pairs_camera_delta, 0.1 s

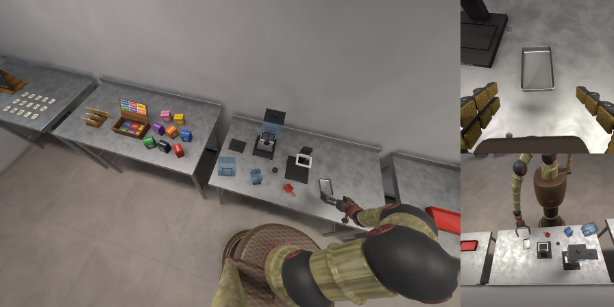R 660 273 1094, 7 -14 99, 99 10 -6, 127. Base. Camera 1928, 0 -49 -87

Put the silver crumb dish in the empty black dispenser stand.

position x=+3 y=-4 z=+31 rotation rx=-0.1 ry=+0.6 rz=+0.2 grip=-23 | base forward=+0 left=+0 turn_left=+0.0
